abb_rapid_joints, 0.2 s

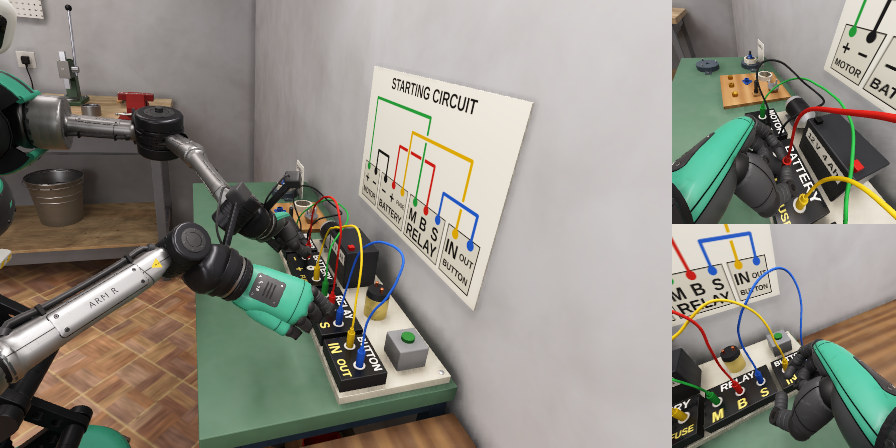R joints 69 60 -64 115 34 -59 112, 608 -173 102, 41 55 -73, 80 -59 0, 8, tips 18 30 106, 18 64 108, 6 43 74, -10 40 66, -21 39 60. L joints 97 7 -99 74 -138 103 -10, 647 45 80, 67 -1 -74, 0 -100 1, 2, tips 18 -33 107, 19 -54 109, 6 -45 62, -11 -43 56, -22 -42 51. Torso joints 216. Base. Camera 507 -683 482, 23 88 -41, 97 -21 9
T_ROB_R: MoveAbsJ [69.2,59.9,-63.9,114.7,34.4,-59.2,112.3], vmax, fine, tool0;
T_ROB_R: g_MoveTo 8.5;
T_ROB_R: Set_thumb [17.8,30.3,106.2];
T_ROB_R: Set_index [17.5,64.2,108.0];
T_ROB_R: Set_middle [6.4,43.4,74.3];
T_ROB_R: Set_ring [-9.8,40.0,66.3];
T_ROB_R: Set_little [-21.5,38.8,60.0];
T_ROB_L: MoveAbsJ [97.5,6.9,-99.2,73.5,-137.7,103.4,-10.2], vmax, fine, tool0;
T_ROB_L: g_MoveTo 1.8;
T_ROB_L: Set_thumb [18.3,-32.9,107.4];
T_ROB_L: Set_index [18.5,-54.4,108.7];
T_ROB_L: Set_middle [6.4,-45.1,62.5];
T_ROB_L: Set_ring [-10.6,-43.0,55.7];
T_ROB_L: Set_little [-21.9,-42.0,50.6];
Set_torso [215.6];
Set_base [0.0,0.0,0.0];

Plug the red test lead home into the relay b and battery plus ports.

T_ROB_R: MoveAbsJ [69.2,59.9,-63.9,114.7,34.4,-59.2,112.4], vmax, fine, tool0;
T_ROB_R: g_MoveTo 8.6;
T_ROB_R: Set_index [17.3,63.9,108.0];
T_ROB_R: Set_middle [6.4,43.6,74.1];
T_ROB_R: Set_ring [-9.8,40.1,65.5];
T_ROB_R: Set_little [-21.1,39.2,59.7];
T_ROB_L: MoveAbsJ [97.4,6.0,-99.8,71.8,-137.9,103.1,-11.2], vmax, fine, tool0;
T_ROB_L: g_MoveTo 0.0;
T_ROB_L: Set_thumb [18.4,-37.9,103.5];
T_ROB_L: Set_index [20.7,-45.2,103.6];
T_ROB_L: Set_middle [6.4,-45.1,62.4];
T_ROB_L: Set_ring [-10.8,-43.2,55.5];
T_ROB_L: Set_little [-22.1,-41.9,50.4];
Set_base [0.0,0.1,0.0];
